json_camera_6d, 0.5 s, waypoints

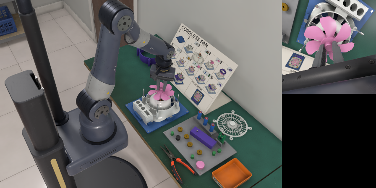R 99 -30 1408, -1 70 72, -98 -16 15, 18. Base. Camera 1128, 1 -70 -72
{"arm": {"position": [0.099, -0.030, 1.408], "rotation": [-0.216, 0.698, -0.683, -0.976, -0.161, 0.145], "gripper": 0.018}, "base": [0.000, 0.000, 0.000]}

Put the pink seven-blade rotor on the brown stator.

{"arm": {"position": [0.099, -0.023, 1.416], "rotation": [-0.218, 0.698, -0.682, -0.976, -0.161, 0.146], "gripper": 0.000}, "base": [0.000, -0.001, 0.000]}
